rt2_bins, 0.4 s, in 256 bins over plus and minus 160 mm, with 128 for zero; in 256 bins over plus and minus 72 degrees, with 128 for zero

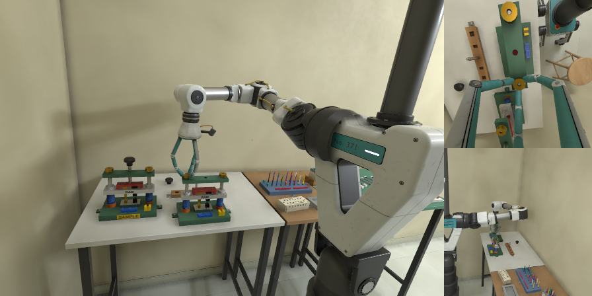R 330 -441 178, 1 0 -100, 61 79 0, 21, tips 0 -16 198, 18 8 199, -13 9 198. Base. Camera 445 305 515, -30 -91 -28, -96 28 10

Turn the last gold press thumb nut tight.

0 129 126 128 128 128 132 206 128 128 128 128 129 129 128 128 128 128 128 128
